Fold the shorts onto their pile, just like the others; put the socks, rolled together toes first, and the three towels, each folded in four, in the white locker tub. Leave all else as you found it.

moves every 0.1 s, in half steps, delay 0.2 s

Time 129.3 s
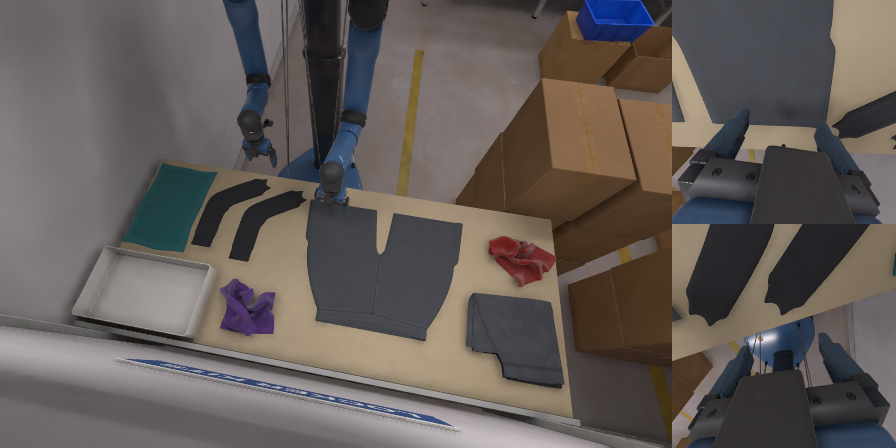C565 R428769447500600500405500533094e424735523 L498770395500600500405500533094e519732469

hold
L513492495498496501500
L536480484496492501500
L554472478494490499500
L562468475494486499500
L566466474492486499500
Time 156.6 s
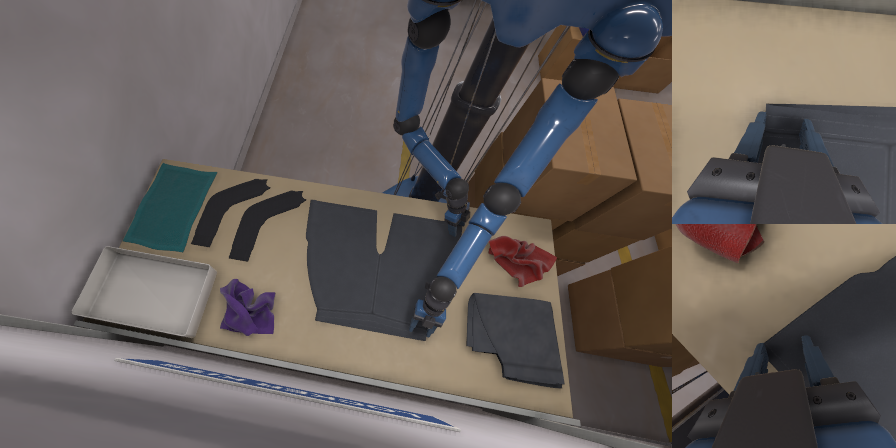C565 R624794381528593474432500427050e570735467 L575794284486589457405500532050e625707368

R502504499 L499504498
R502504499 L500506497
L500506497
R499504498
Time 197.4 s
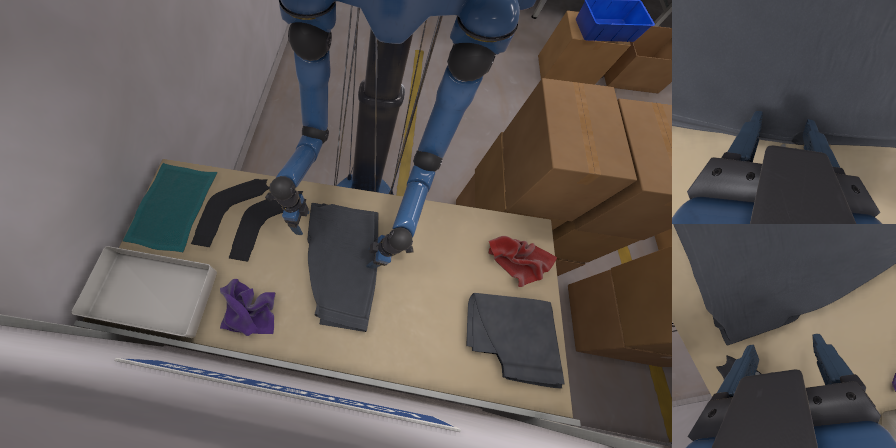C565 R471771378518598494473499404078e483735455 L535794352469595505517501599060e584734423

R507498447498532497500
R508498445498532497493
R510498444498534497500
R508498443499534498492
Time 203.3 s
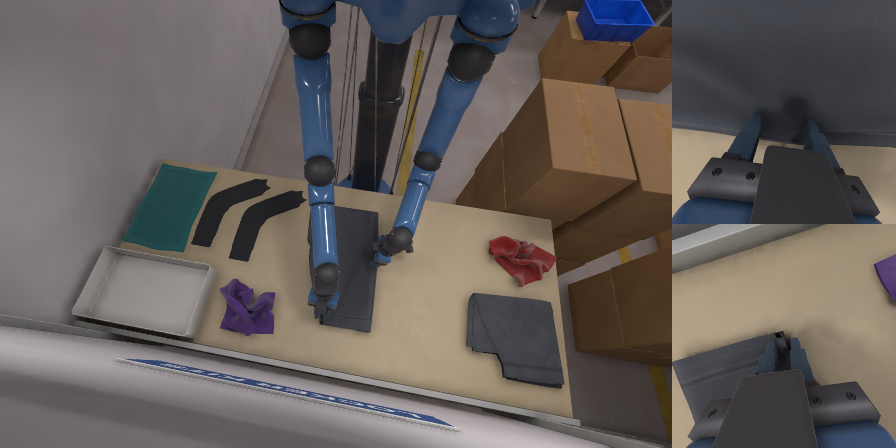C565 R488791297490591460403500526027e489707394 L535794352469595505517501599060e584734423

R500486503500500500506
R500458510
R500448516500496500505
R499456521503492500500
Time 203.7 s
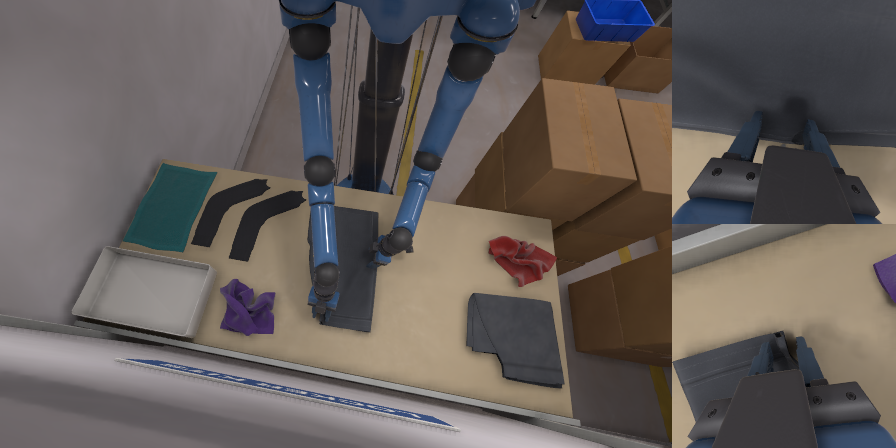C565 R488789297490591460403500526035e489708395 L535794352469595505517501599060e584734423

R495466526503486500500
R495476529503480500500
R490482533504474502505
R484482538504470502500
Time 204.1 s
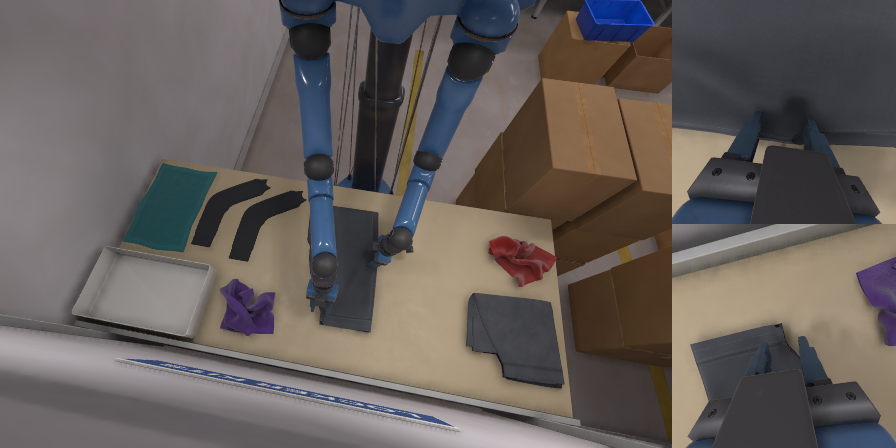C565 R488779301492592461402500520040e488716404 L535794352469595505517501599060e584734423

R480482543506470501503
R479484547506468501500
R474486551506468501500
R471488553506466501500
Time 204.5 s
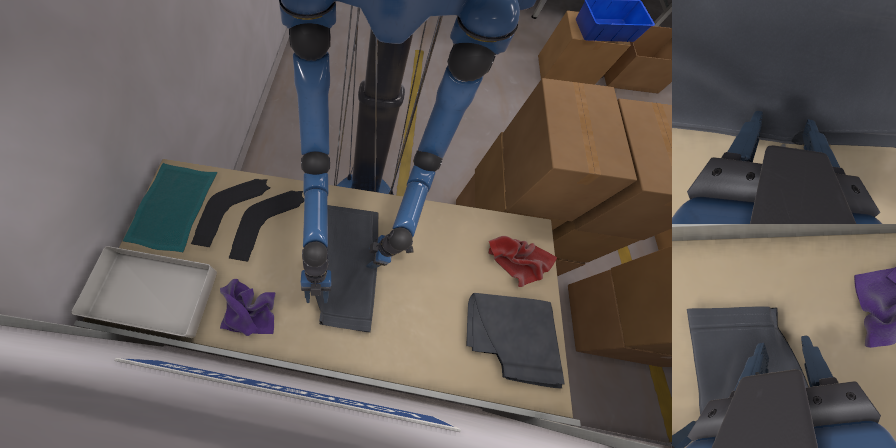C565 R485775310499593463400499498048e485722412 L535794352469595505517501599060e584734423

R472490555506466501505
R473490557507466502500
R474492558505464503503
R479494557506464501500
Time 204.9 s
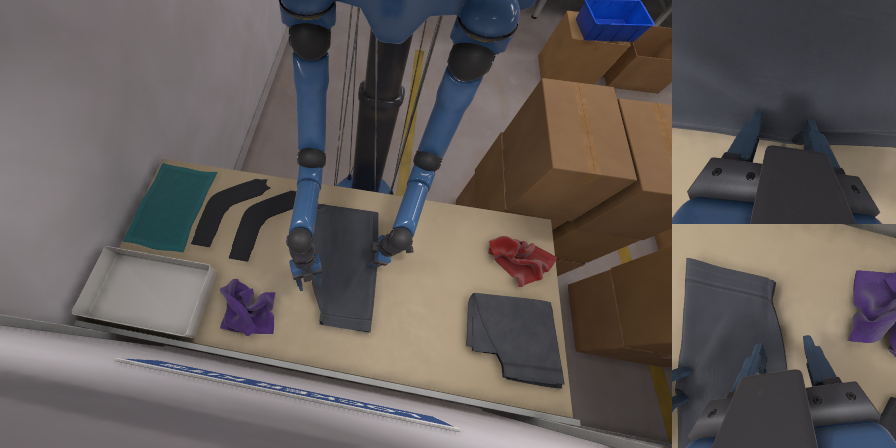C565 R479772322508594467404499472053e481726420 L535794352469595505517501599060e584734423

R485496555506466501503
R490498549507466502500
R496502546506464501500
R502502544503466500500
